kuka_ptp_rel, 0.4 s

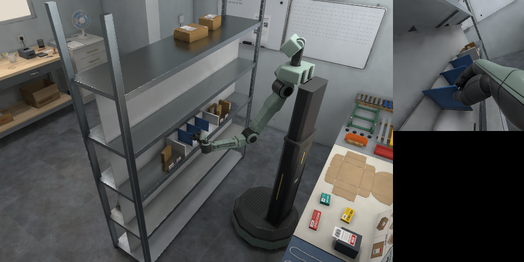R joints -64 24 68 -72 -96 163, 548 402 104, 90 13 -42, 16 -99 3, 0, tips 19 47 149, 30 66 150, 8 65 149, -13 52 67. Torso joints 697. Base. Camera -730 1636 1440, 57 -57 -58, -70 -71 1

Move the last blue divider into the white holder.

PTP_REL {A1 -0.15, A2 0.65, A3 -1.82, A4 -0.03, A5 0.21, A6 1.15}
